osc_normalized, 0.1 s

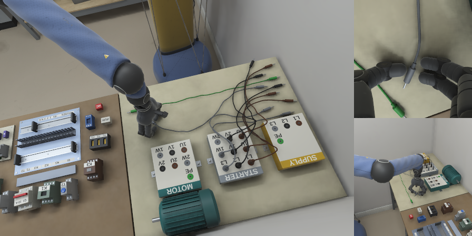R 825 -355 2, 0 1 -100, 78 -63 0, 22, tips 0 -23 158, 15 22 160, -15 21 160. Camera 1202 -291 846, -40 4 -92, 31 95 -9

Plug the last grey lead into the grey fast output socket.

[0.000, 0.000, 0.000, 0.000, 0.000, 0.000, 0.73, 0.000, 0.012, 0.000, 0.000, -0.013, 0.000, 0.000, -0.010, -0.002]
